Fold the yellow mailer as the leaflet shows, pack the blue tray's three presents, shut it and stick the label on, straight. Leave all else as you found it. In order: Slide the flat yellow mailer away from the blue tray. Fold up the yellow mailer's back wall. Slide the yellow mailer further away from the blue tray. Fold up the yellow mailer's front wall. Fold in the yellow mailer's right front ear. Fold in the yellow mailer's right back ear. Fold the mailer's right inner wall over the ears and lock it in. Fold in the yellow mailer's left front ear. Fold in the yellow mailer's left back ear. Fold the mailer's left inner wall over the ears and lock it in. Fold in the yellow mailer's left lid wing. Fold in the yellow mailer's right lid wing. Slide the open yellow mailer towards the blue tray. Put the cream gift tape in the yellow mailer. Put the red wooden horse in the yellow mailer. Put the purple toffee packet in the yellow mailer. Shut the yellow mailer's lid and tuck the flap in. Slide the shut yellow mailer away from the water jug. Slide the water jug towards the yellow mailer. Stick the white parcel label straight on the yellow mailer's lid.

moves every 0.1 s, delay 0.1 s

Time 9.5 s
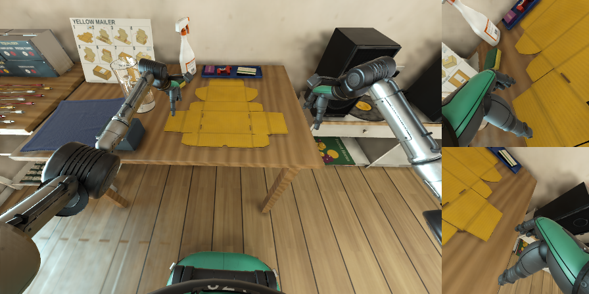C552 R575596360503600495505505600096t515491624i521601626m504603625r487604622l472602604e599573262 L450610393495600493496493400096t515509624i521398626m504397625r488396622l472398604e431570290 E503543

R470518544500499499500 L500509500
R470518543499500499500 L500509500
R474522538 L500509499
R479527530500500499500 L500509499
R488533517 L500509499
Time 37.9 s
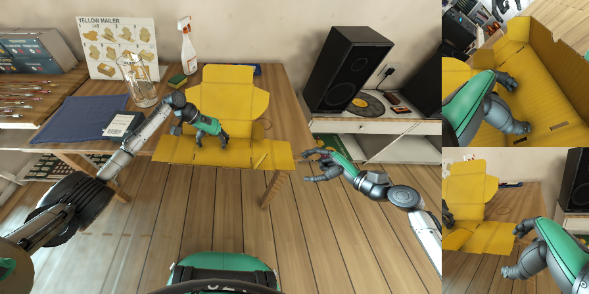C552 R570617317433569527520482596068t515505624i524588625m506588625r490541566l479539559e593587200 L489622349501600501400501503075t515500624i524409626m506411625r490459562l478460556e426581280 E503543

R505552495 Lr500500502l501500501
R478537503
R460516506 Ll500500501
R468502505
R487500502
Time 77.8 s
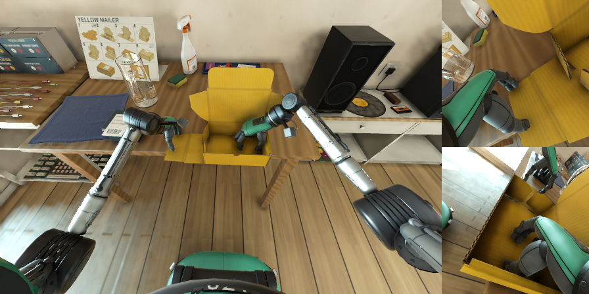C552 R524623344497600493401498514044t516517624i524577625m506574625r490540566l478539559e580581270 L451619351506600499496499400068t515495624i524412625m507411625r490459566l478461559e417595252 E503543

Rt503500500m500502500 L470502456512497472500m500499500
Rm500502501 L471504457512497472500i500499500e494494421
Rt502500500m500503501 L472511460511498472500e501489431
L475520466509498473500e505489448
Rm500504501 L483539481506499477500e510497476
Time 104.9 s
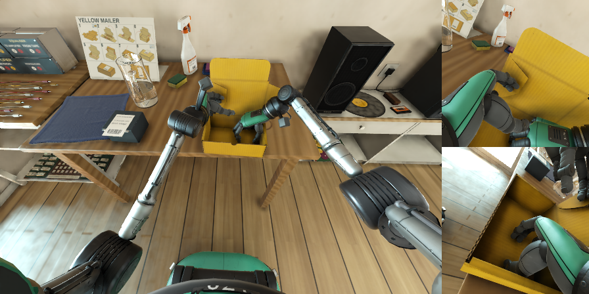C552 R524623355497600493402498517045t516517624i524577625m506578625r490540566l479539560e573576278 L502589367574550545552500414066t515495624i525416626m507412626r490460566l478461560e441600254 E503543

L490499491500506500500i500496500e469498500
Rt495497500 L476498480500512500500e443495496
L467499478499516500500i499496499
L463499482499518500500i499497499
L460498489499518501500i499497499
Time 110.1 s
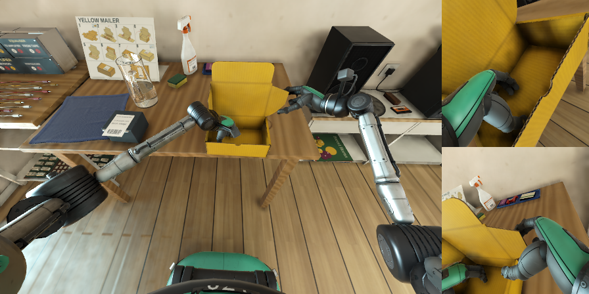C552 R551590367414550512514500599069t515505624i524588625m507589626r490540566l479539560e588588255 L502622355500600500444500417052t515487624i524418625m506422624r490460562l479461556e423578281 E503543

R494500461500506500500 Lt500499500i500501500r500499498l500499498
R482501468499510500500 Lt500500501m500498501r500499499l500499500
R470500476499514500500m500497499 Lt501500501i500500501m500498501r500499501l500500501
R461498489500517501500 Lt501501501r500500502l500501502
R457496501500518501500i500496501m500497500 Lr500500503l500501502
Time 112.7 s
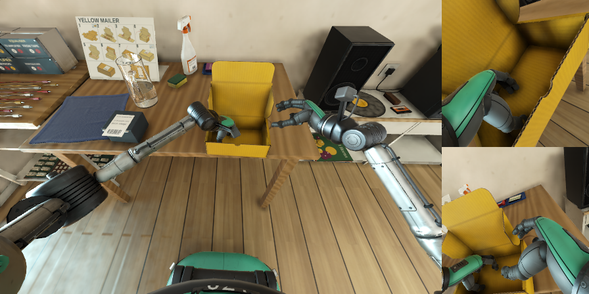C552 R543586348420550533538500592069t515505624i524588626m506589625r490540566l479539560e599588232 L502622355500600500444500417053t515487624i524418625m506418625r490459565l479461559e423578282 E503543

R500501502
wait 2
Rt500504500i500497500m500496500 L498495499e496496503
Rt500510500i500491500m500490500 L498478499e494491506
Rt500502500i500500499m500499500 L499462500t500502500r500500501l500500501
R501499499500500499500t500507500i500498500m500497500r500500499l500500499 L499456498i500499500
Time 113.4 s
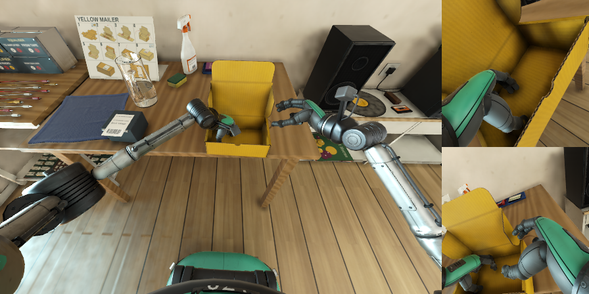C552 R543586348420550533538500592061t515509624i524585626m506585625r490540566l479539560e599587231 L501618354499600499444499417056t515488624i524417625m506417625r490459565l479461559e421576282 E503543

R502500495499499496500t500503500i500497500m500496500r501500500l500499500 L499462496
Rt500504500i500494500m500495500r501500500 L500479497
Rt500503500i500495500m500495500r500500501
Ri500499500m500498500r499500500 L500501500
Rt500499500i500499500l500501500 L500500500
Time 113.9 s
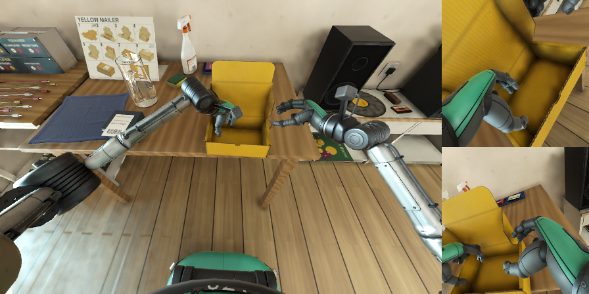C552 R544587347422553532538500593049t515515624i524579625m506579625r491540566l479538560e600587232 L501604353499600499444499417057t515489624i524417625m506417625r490459566l479461560e420573285 E503543

R500499498500500499500t500502500i500498500m500498500 L500495498
R501500494499498494500t501507499i500495500m500496499r500500498l500501499 L499483495501500500500
R499501489497497488500t500501500i500499500m500499500r501500500l501500500 L499469488501499499500
R491503488495495482500m500501500 L498458476502498498500
R482504488494494478500r500500501 L496451465503498498500
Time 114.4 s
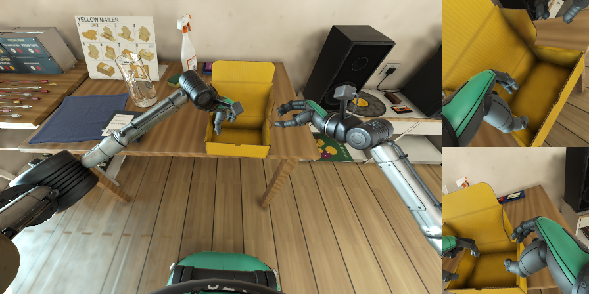C552 R544587344426560529535498593041t515520624i524576625m506575625r490540565l479539559e602585232 L501598351500600500445500417057t515489624i524417625m506417625r490459566l479461560e419571285 E503543

R478506490494493475500 L494448460503497498500
R477508491494493475500 L489449461503497498500
R477509492494493475500 L479451466503497497500
R477510492494493475500 L466455473502497497500
R476510493494493474500 L453462482502497496500e461485483
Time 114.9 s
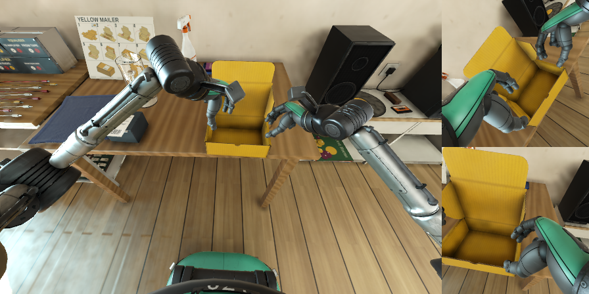C552 R535592339455588514523496597046t515517624i524577625m506577625r490540566l479539560e601582245 L496572333505600507449508414057t515489624i524417625m506417625r490459566l479461560e411568284 E503543

R475511493494493475500 L444469492502497495500e454485473
R475511494493493475500 L438477500501497495500e452487463
R478510495494494478500 L435482504501497495500
R487506497497497487500 L435485506501497496500
R496502498499499495500 L436487505502497496500
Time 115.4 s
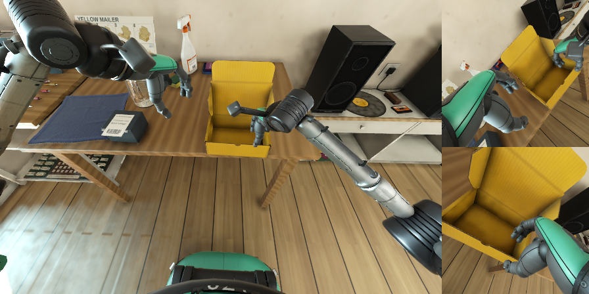C552 R525598335496600501510500600046t515516624i524577625m506577625r490540566l479539560e590580263 L469557329513599511455516412057t515489624i524417625m506417625r490459566l479461560e389561269 E503543

L438492504503497497500e471485448
L440498503503497499500e483498454
L441508502503497500500e497520460
L440519501504497502500e508536464
L441529498505497504500
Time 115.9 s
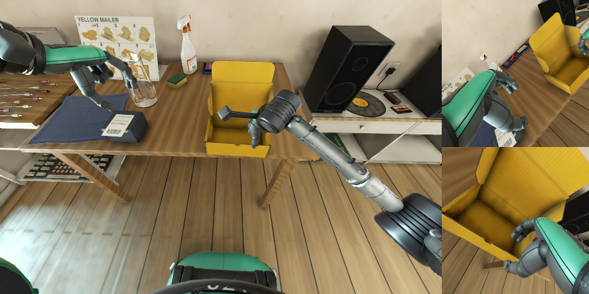C552 R524598335500600500509500600046t515516624i524577625m506577625r490540566l479539560e588580265 L437554332516597517460522411057t515489624i524417625m506417625r490459566l479461560e377558244 E503543

L446532496505497505500
L466523496503497504500
L487510498
hold
hold
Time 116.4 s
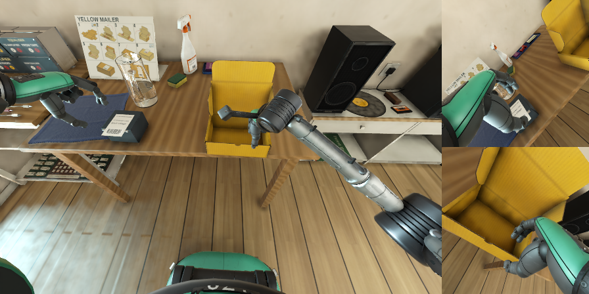C552 R524598335500600500509500600046t515516624i524577625m506577625r490540566l479539560e588580265 L416565331511596524462527411057t515489624i524417625m506417625r490459566l479461560e383573231 E503543

L500500500
hold
hold
R499499498 L500498498
hold
hold
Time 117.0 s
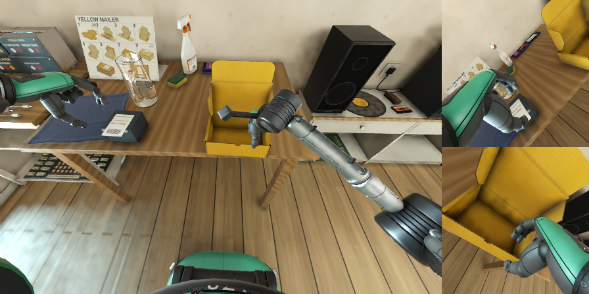C552 R524598334500600500509500600046t515516624i524577625m506577625r490540566l479539560e588580265 L416565330510597524462526411057t515489624i524417625m506417625r490459566l479461560e383573231 E503543

hold
R498508500t500503500i500497500m500497500
R497517500500499500500t500506500i500495500m500495500
R497522500i500495500m500495500
R498522500t500505500i500495500m500495500
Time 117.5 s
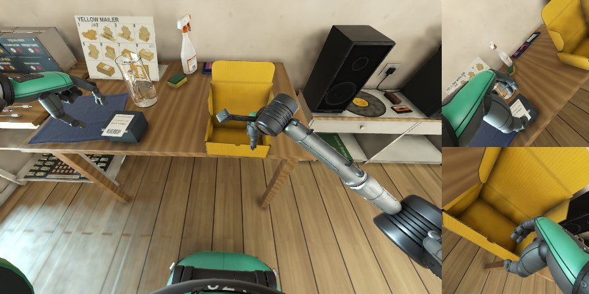C552 R523601334500600500508500600040t515519624i524575625m506574625r490540566l479539560e588581264 L416565330510597524462526411057t515489624i524417625m506417625r490459566l479461560e383573231 E503543

R499522500t500504500i500495500m500495500
R500521500t500504500i500495500m500495500
R500513500t500504500i500495500m500495500
Rt500504500i500495500m500495500
Rt500505500i500495500m500495500
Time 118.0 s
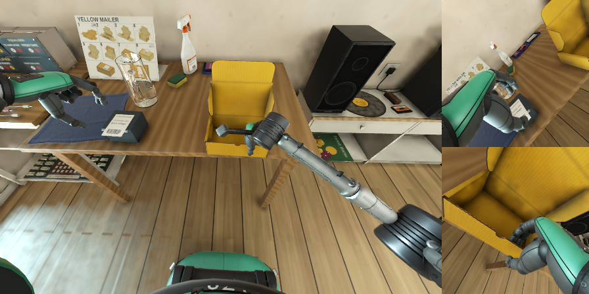C552 R522611334500600500508500600026t515526625i524567625m506566625r490540566l479539560e588584261 L416565330510597524462526411057t515489624i524417625m506417625r490459566l479461560e383573231 E503543

Rt500505500i500495500m500495500
Rt500505500i500495500m500495500
Rt500505500i500495500m500495500
Rt500505500i500495500m500495500
Rt500505500i500494500m500494500
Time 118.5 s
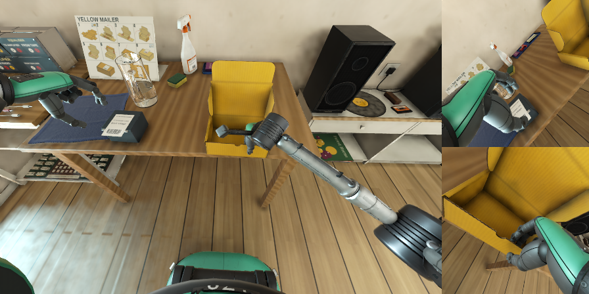C552 R522611334500600500508500600011t515533625i524559626m506559626r490540566l479539560e588584261 L416565330510597524462526411057t515489624i524417625m506417625r490459566l479461560e383573231 E503543

Rt500505500i500494500m500494500
Rt500505500i500494500m500495500
Rt500502499i500497499m500499499
Rt500509496i499495497m499496497r500500499l500500499
R500501502t501518493i497492496m499492495r500500497l500500497
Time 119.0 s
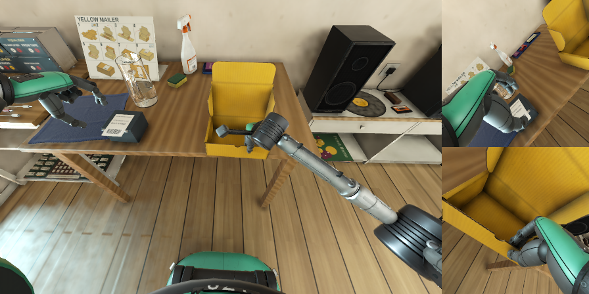C552 R522611334500600500508500600000t515537625i524553626m507553626r490540566l479539560e588584261 L416565330510597524462526411057t515489624i524417625m506417625r490459566l479461560e383573231 E503543

R501500514t503524490i497490495m499490495
R501499525r500500497l501500497
R501499522r500500497
Rr500500497l501500498
Rr500500497l500500498
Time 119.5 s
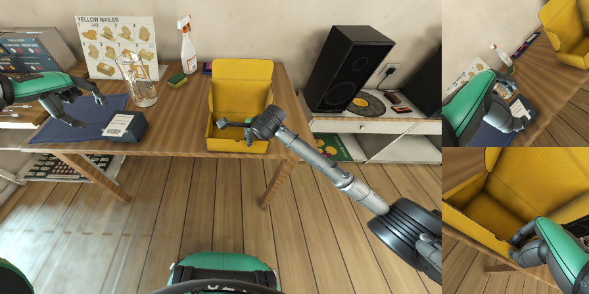C552 R522612341500600499508501600000t515539624i524552625m506552625r490540562l479539556e585583264 L416565330510597524462526411057t515489624i524417625m506417625r490459566l479461560e383573231 E503543

hold
Rr500501497l500500498
B503500501
B508501504
Ri497489495r499501498l500501499 B514502508
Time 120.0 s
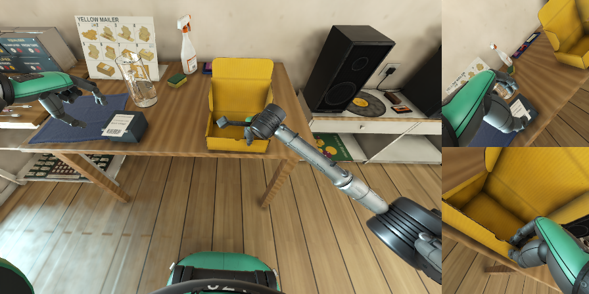C552 R522611342500600500508500600000t515539624i524552625m506552625r490541558l479539553e585583264 L416565330510597524462526411057t515489624i524417625m506417625r490459566l479461560e383573232 E503543

B520504511
B525505513
Rr500502499l500501499 B530505515
B534505517
B537506519
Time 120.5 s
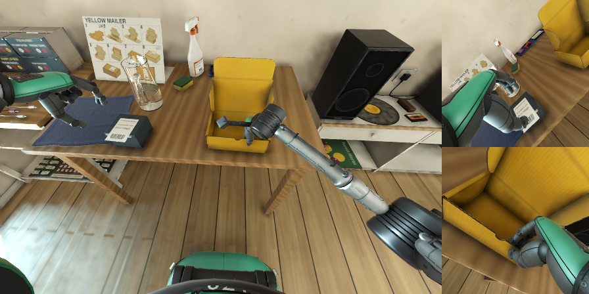C552 R522611342500600500508500600000t515539624i524552625m506551625r490542556l478541552e585583264 L416565330510597524462526411057t515489624i524417625m506417625r490459566l479461560e383573231 E503543

B540507521
B542508522
B543508523
B544508523
B543507523
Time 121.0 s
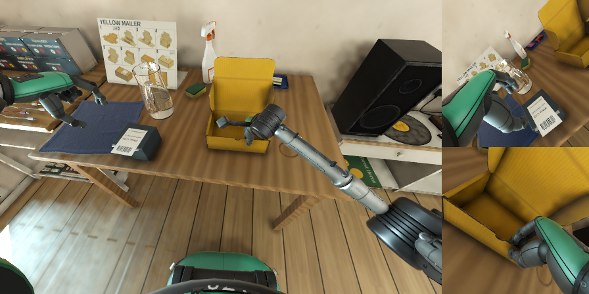C552 R522611342500600500508500600000t515539624i524552625m506551625r490543556l478541551e585583264 L416565330510597524462526411057t515489624i524417625m506417625r490459566l479461560e383573231 E503543

B542507522
B540507521
B537507519
B533506518
B529505515
